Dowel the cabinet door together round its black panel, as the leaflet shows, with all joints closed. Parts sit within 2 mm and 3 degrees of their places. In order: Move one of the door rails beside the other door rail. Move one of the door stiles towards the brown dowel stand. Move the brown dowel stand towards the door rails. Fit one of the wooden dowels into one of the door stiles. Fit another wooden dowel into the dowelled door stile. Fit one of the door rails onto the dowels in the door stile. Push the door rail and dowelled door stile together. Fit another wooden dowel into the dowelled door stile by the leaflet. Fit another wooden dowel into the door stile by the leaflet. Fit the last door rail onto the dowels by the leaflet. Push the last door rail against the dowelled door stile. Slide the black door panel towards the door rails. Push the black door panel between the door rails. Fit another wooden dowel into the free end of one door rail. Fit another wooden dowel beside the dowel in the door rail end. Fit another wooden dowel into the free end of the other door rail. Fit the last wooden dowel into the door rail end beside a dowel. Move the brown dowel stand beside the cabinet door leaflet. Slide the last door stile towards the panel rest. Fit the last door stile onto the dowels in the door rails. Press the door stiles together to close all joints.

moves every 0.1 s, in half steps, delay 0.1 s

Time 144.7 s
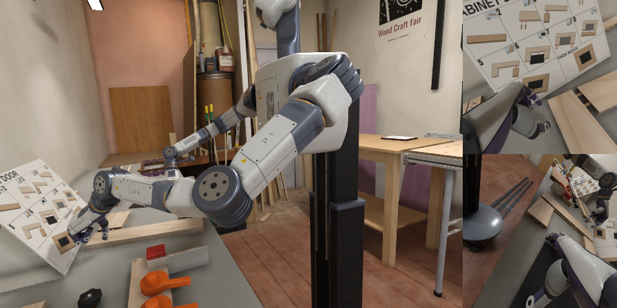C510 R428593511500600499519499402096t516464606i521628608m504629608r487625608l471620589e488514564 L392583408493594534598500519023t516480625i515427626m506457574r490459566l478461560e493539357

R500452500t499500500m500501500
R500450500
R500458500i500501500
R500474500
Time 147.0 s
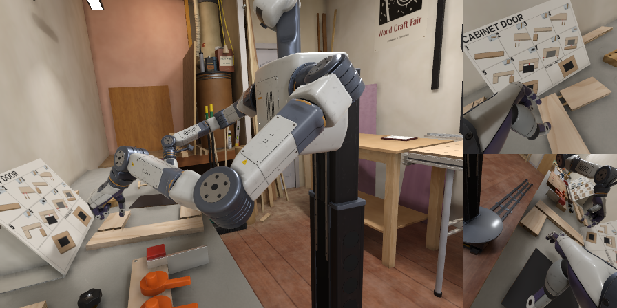C510 R428582511500600499519499402096t515464606i521630607m504630608r487631605l469625584e489509566 L401571420493594534598500519043t515492626i514412627m506457574r490459566l478461560e493540358

Lt500520497i501483497
hold
Lt500504499
Li500499500
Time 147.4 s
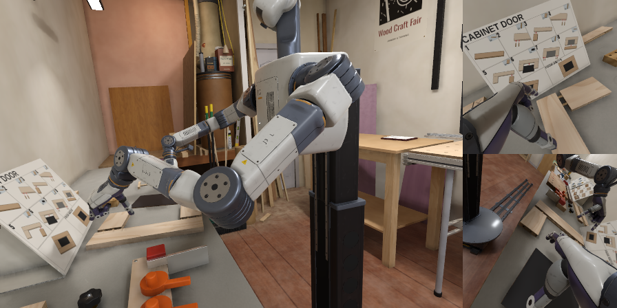C510 R428582511500600499519499402096t515464606i521630607m504630608r487631605l469625584e489509566 L401571420493594534598500519071t515512623i515395624m506457574r490459566l478461560e493540358

hold
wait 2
Rt500502503i499497503m500493503r500498501
Rt502508508i497490509m500466507r500475510l501493508
Rt501515513i496486512m501429491r500433502l504460522
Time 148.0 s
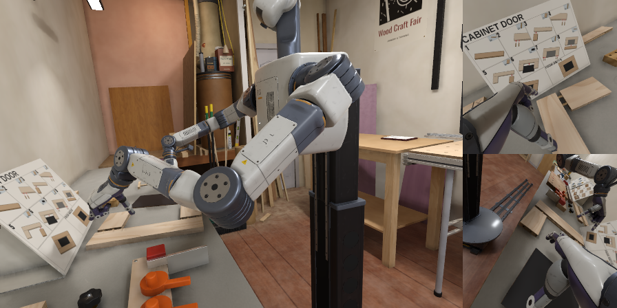C510 R428582511500600499519499402096t516467609i519627611m504618613r487624608l469623585e489509566 L401571420493594534598500519072t515512623i515394624m506457574r490459566l478461560e493540358

Rt499520513i496478513m502426467r502420476l508425507
Rt499515509i497484508m503452460r503440452l508425471
Rt501510505l505457457
Rt500504502m501496491r501494481l502489469
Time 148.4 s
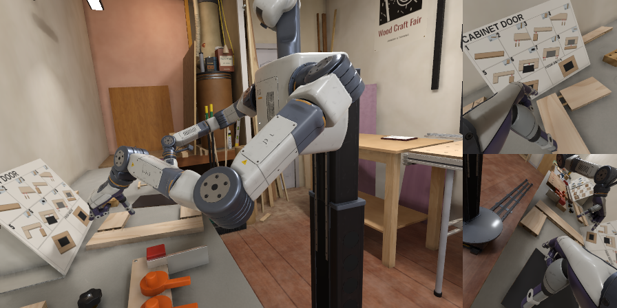C510 R428582511500600499519499402073t515486622i515603625m506544577r490541571l478539571e489509566 L401571420493594534598500519072t515512623i515394624m506457574r490459566l478461560e493540358

Rm500499498l501499492
R497496499498500501500i500503499r500500499l501500498 L498498501500502500500
R481476496491498497500r500500499l501500498 L498488508497514502500
R460454491483496492500l500501497 L498474518494528506500
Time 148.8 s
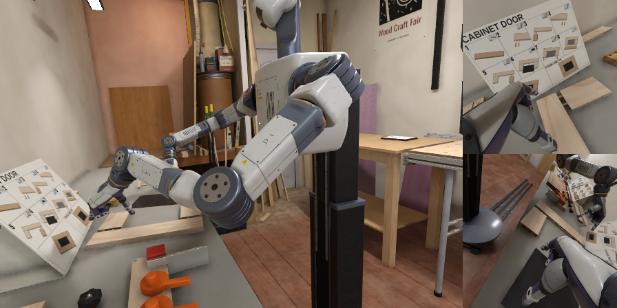C510 R426580511501600497519497402071t515488623i515604624m506543575r490540567l479539562e489509566 L401570421494594533599501516072t515512623i515394624m506457574r490459566l478461560e493539357

R443432483478494488500l500500498 L496468522493536507500e483472490
R437420478476492490500 L494470523493536507500e480470492
R435408472480492492500 L494468523493536507500
R442408467487494495500e441500455 L497468524494536509500
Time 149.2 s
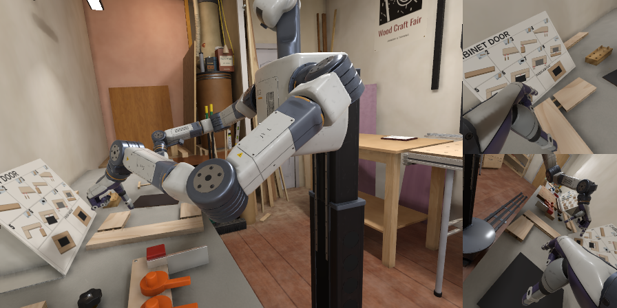C510 R416567507507598483523481404071t515488623i515604624m506543575r490540566l479539560e479514558 L400564425497595530600506493072t515512623i515394624m506457574r490459566l478461560e489534356

R447406461497494499500e442486457 L497466524494536509500
R455408455505494504500e450478461 L497468524493536507500
R462412451513496508500 L497468524493536507500
R470420452519498511500 L497468524493538507500
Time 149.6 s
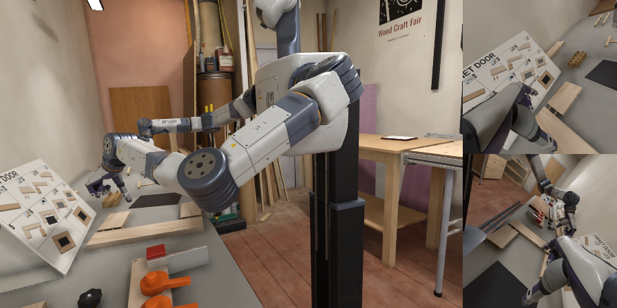C510 R406548499508598482527480406071t515488623i515604624m506543575r490540566l479539560e468510550 L399558429498597526594510468072t515512623i515394624m506457574r490459566l478461560e486528357

R483442463518500509500 L497468524493536507500
R490464478512500507500 L497468524493536507500
R496484491507500503500 L497466524494536509500
L498468526493536507500
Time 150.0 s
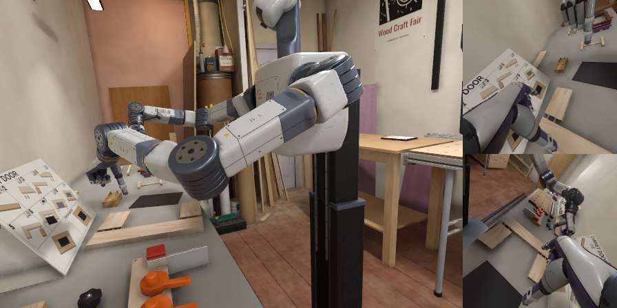C510 R402537492502600493528493404071t515488623i515604624m506543575r490540566l479539560e464507546 L399550435499598520580513441072t515512623i515394624m506457574r490459566l478461560e482522361

R500500500 L497470524493536507500
L495468525493536507500
L497468524493536507500
L498468526493536507500e480458528
